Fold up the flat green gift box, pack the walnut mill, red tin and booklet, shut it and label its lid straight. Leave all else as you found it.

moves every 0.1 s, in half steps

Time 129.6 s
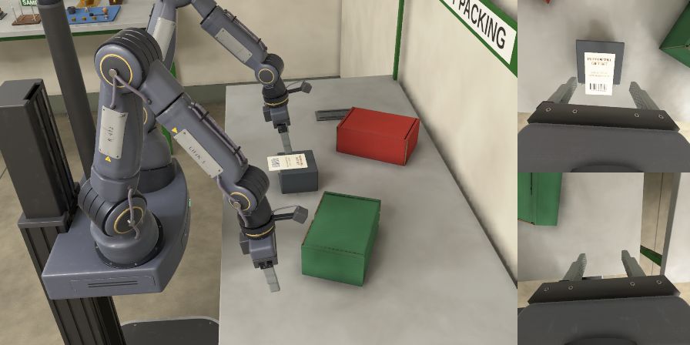C534 R494712459517598500503500400066e436593474 L507712594517598501503500400100e441600606

R501498504500498500460 L496500501497498499460
R522500516499492503460 L486504502487482494460
R543500530498486507460 L476508504477466486460
R562500543499480509500 L466510505466452479500
R568500547499478509500 L464510505461446477460
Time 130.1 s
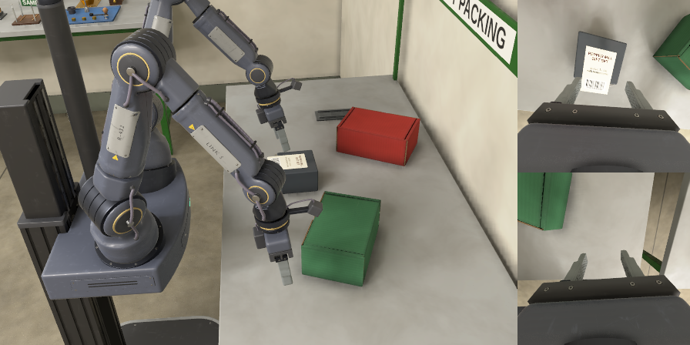C534 R500712463514599500510499400063e443596478 L504713594524597493518489402083e435599609

R560500542498480507460 L468508506464450480460
R549500535500484506460 L476506504469458483468
R541500531499486504500 L478506503472464486500
R538500526499486504500 L478504503475468487500
R533500523499488504500 L482504504479472488500
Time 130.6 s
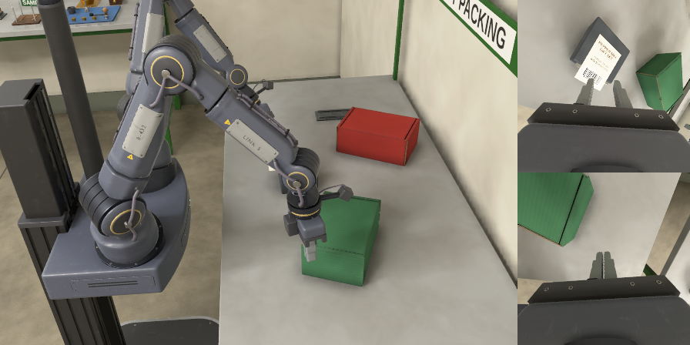C534 R515712473507600501527499404000e454601484 L497715596546586479551455426030e426601619

R530500522499490504500 L483504506482474489500
R530500520499490503500 L482504504482474489500
R530500522499490503500 L482504504480474490500
R537500524499488504500 L481504506477468486500
R543500530500486506500 L478504509472462486500e448562580
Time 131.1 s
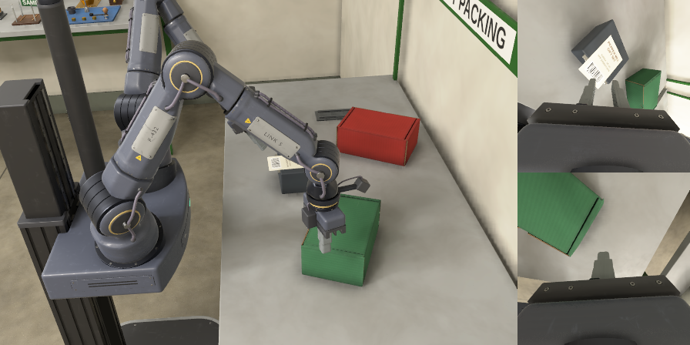C534 R524713479503600500536499407000e461606488 L493717597559577478561439450030e417609634

R545500530500484506500 L474504510469458483500e438578583
R527500519 L470506512466454479500e430600588
L468506512466454479500e425614581
L477502507479468486500e451578549
Le483534520
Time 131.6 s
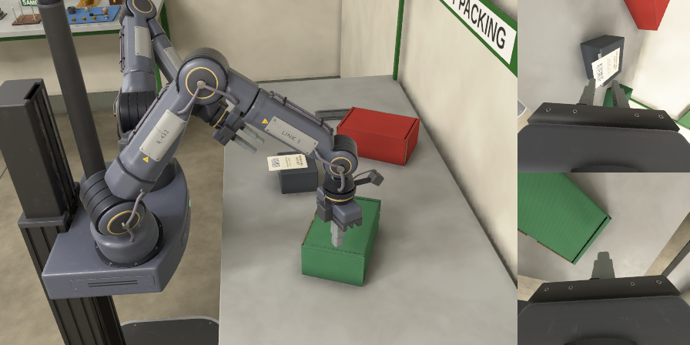C534 R530713483500600500542500409000e465610490 L486718600577562484561421492030e400632653

R499500498 L499498498500498500500
hold
hold
R497498499
hold
R499498496
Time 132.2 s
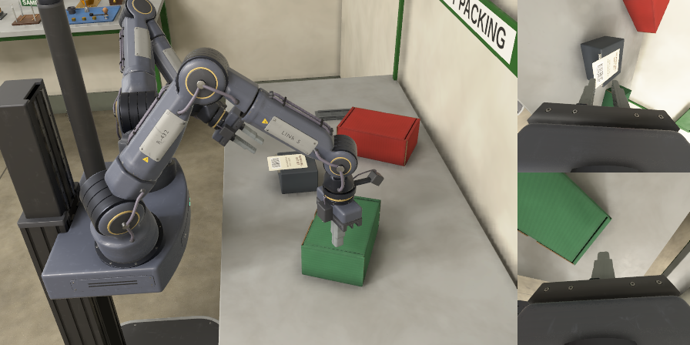C534 R530713483500600500542500409000e465610490 L486718600577562485561421493030e400632653

R498498494
hold
R499498498
hold
hold
L497508499498500488500e483550524
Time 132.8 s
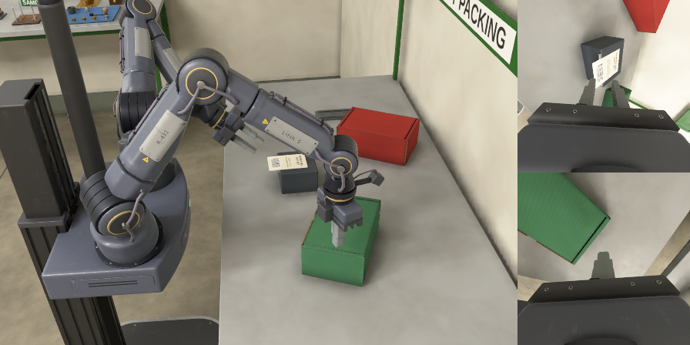C534 R530713483500600500542500409000e466610490 L486718600578561485561421492030e400632653

L498520501493502473500e450624548
R497498499 L499530503491502459500e417684550
L499532503491502452500e391708520
Re500502500 L499530498491500452500e383706483
L504530494490500457500e386696453
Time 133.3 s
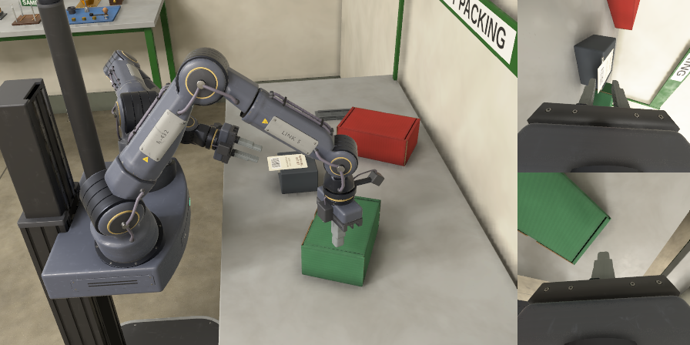C534 R530713483500600500542500409000e466610490 L486725601593531481532405499030e379675660

L515526493494502468494e423658443
L527518491499502484500
L535510491
L539504490
L531500492499500498476
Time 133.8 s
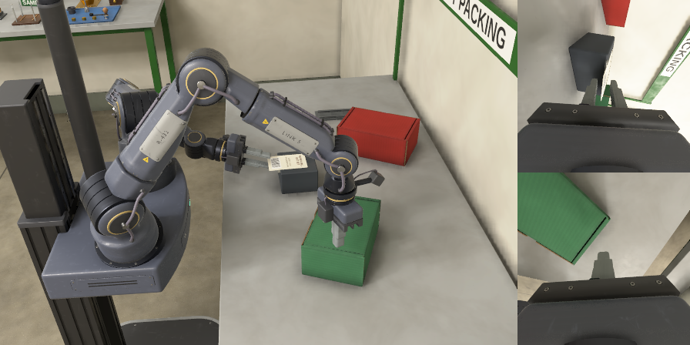C534 R530713483500600500542500409000e466610490 L494730599596517479518402501018e377697656

L517494494
L503492497
L499490498
L497482499
L496468499
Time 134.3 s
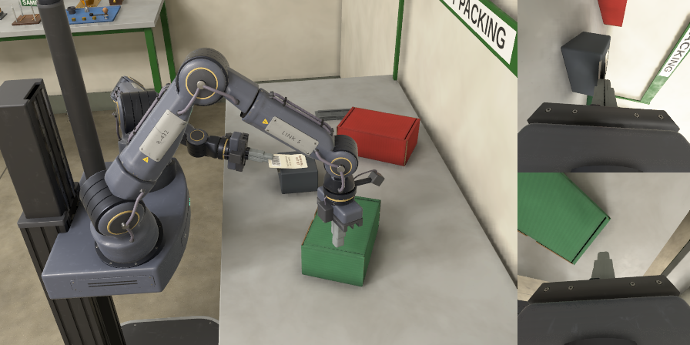C534 R530713483500600500542500409000e466610490 L496727599596516479517401501000e381696657

L492452501
L488432502
L482418502
L475408502
L477420501
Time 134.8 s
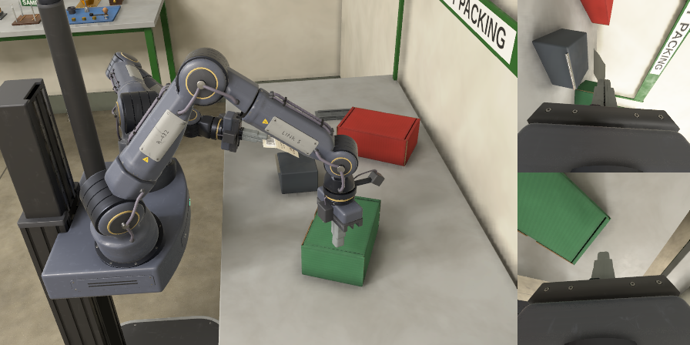C534 R530713483500600500542500409000e466610490 L492709599596517479517402501000e380676660

L485452500
L496484499
hold
hold
R502500499 L516498463502504499500
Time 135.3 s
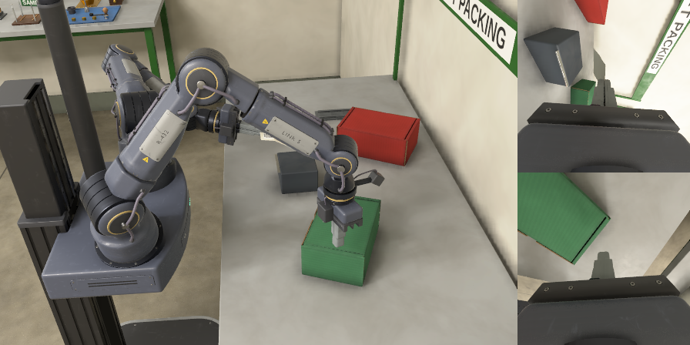C534 R530713483500600500542500409000e466610490 L491705600596516479517401501000e378669659

R507500502 L532500429502510499500
R513502502 L546500403499514498500
R513500502500498500500 L549500398499514498500
R513500502e509512510 L550500394500516500500
R513500502 L550500394500516500500
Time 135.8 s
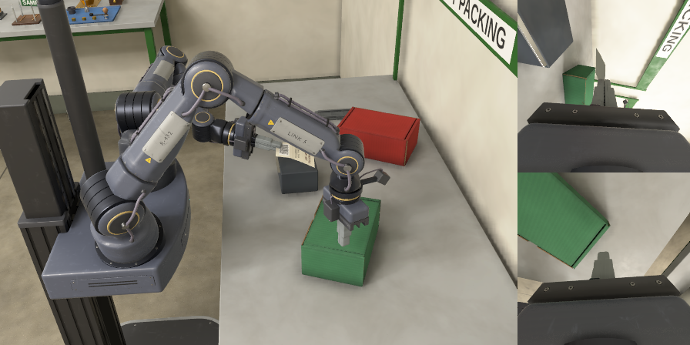C534 R534713484500600500543500410000e468612491 L503705575593516467516401499000e417675664

R511500503 L551498391499516498500
R513498502 L551498391501516497500
R513500502 L550498394501516497500
R513500502 L549498392499516498500e616520437
R511500503 L549498392499516498500e604520431
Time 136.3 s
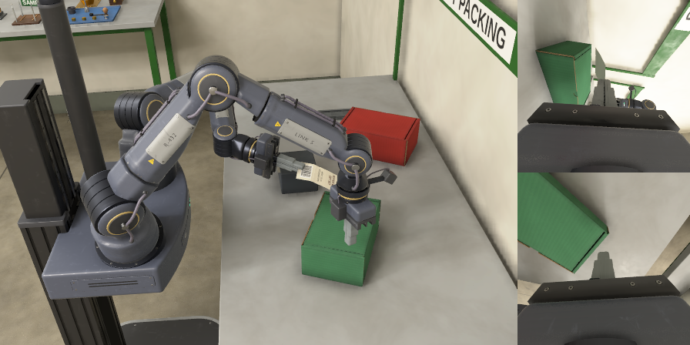C534 R538713485500600500543500410000e470615492 L516706550589514456514401497000e453682651

R511500503 L548500396500516500500e591512429
R512500505 L548500396500516500500
R513500506 L543504406499514498500
R516502516 L531520427499512498500
R517504528 L519538454500508500500
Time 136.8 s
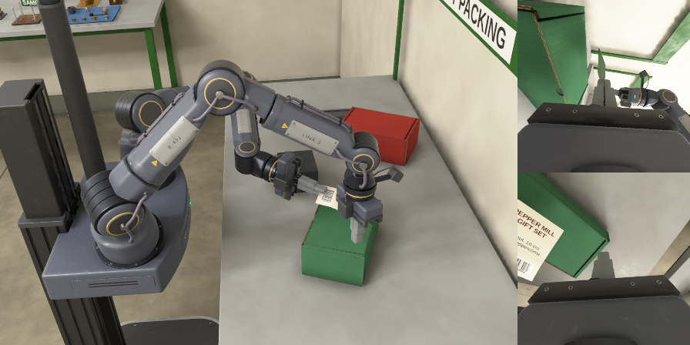C534 R542714487500600500543500410000e472617493 L528709524582513444513401495000e472686634

R519504540 L508546480
R520504544 L501550496
R523504545 L499546503
R522504543 L498538501
R513502527 L497522499
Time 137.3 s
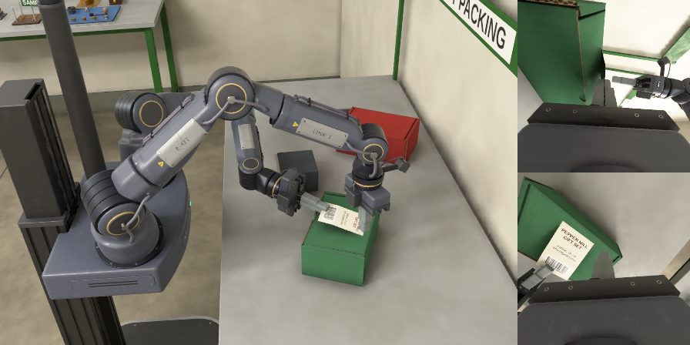C534 R548715499500600500543500410000e476623498 L529720523582514444513401495000e472696631

hold
hold
hold
R496506527 L501498504500504500500
R494514554 L504498505
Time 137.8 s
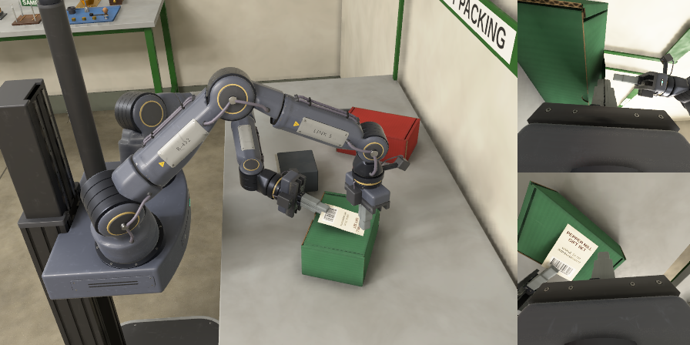C534 R548716502500600500543500410000e476624499 L529721523581514443513401495000e471696632

R494520573 L504498505500504500500
R495522569
R494528546
R495532525
R498528507e509520514
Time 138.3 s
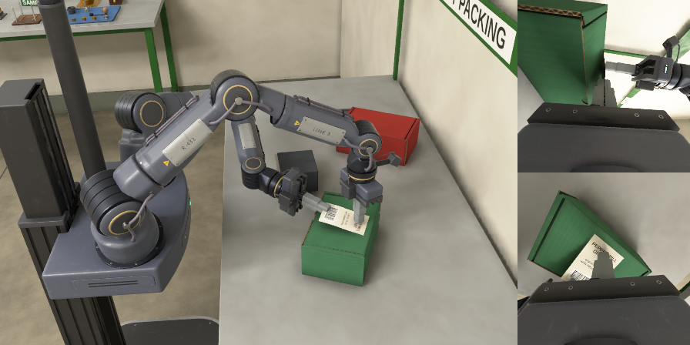C534 R547723515500600500543500410000e477629506 L530721523580514442513401495000e470696633

R498520501500498500500
R497514499
R497510499500500500500 L498500501502500499510
L497498499500500500508
L496494501499500498500
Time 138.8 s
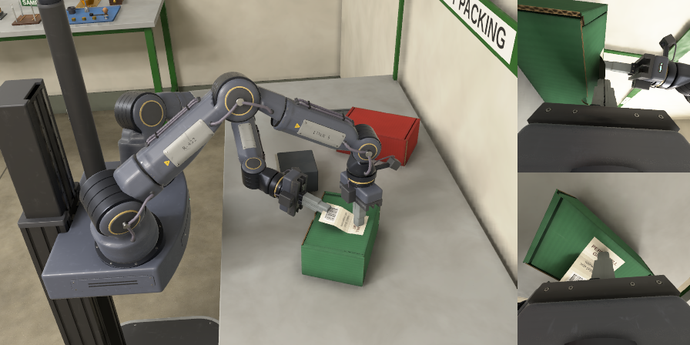C534 R547725515500600500543500410000e478630508 L530721523580514442513401495000e470695633

L487492506
L477492514
L466492524
R497504499 L459490530501500502540
R497494499 L464482533506500511540
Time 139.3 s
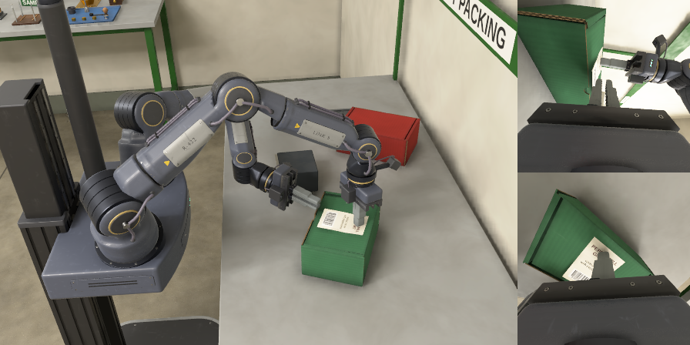C534 R547725515500600500543500410000e478630508 L523719529580514441514401495007e466694638

R494482500 L474474536509500522540
R477472505 L478466536512500530540
R458472512 L475462540514500536540
R454488513 L472460543514500536500
R461506510 L473464540513500534500e457336497
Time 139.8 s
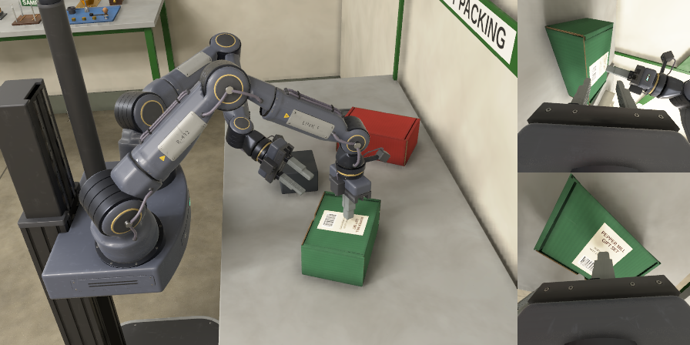C534 R540722517500600500543500410000e473624509 L517710540572542445540410484050e463659643

R477522505 L483476524509500522500
R492526502 L494490508
R499522498
R499512498
R497492499
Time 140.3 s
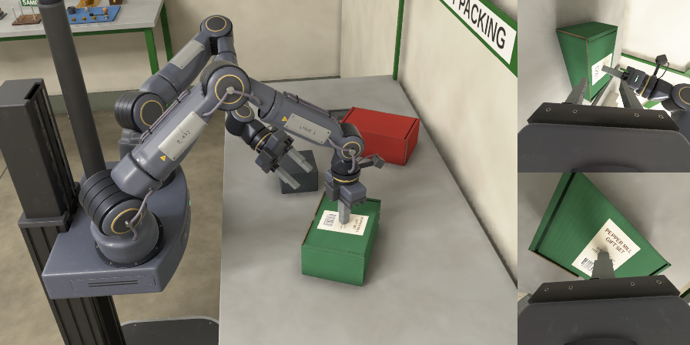C534 R538726518500600500543500410000e473624510 L516708542569548446546413482060e459646642

R494480500
R477470505
R458472512
R452486515
R459508511 L497498499
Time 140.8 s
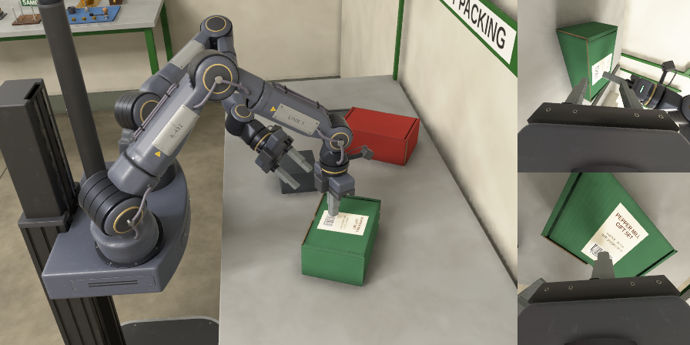C534 R531721521500600500543500410000e467619510 L515708542569548446546413482060e459646642

R477524505
R492528501
R497524499
R497514499
hold
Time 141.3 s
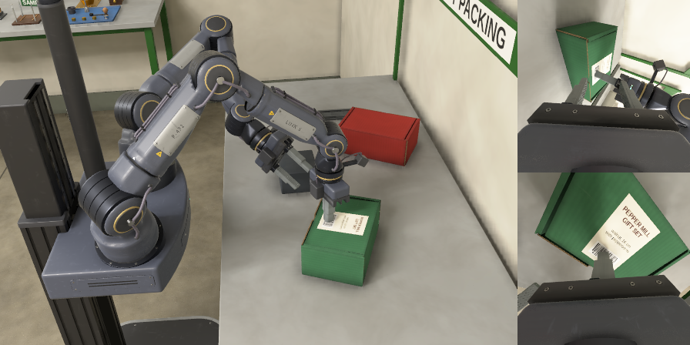C534 R529726521500600500543500410000e468620512 L515708542569548446546413482060e459646642

hold
hold
R497492499 L499498498500500500540
R497480497500500500540e492494502 L499498498500500500540
R490460489500500500540e482480495 L497498499500500500540
R477448480500500500540e472466484 L496498499500500500540
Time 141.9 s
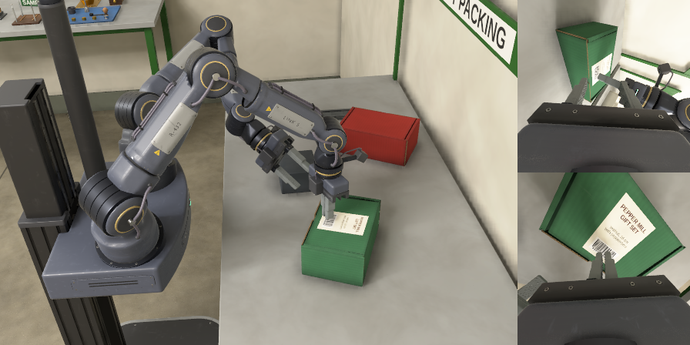C534 R528721520500600500543500410012e466618512 L516708542569548446546413482065e459646642

R463444464500500500540e464454472 L497498499500500500540
R449448451500500500540e455448466 L499498496500500500538
R435458437500500500540e451446459
R426464427500500500540e446446450 L497500499
R422470422500500500540e445450446
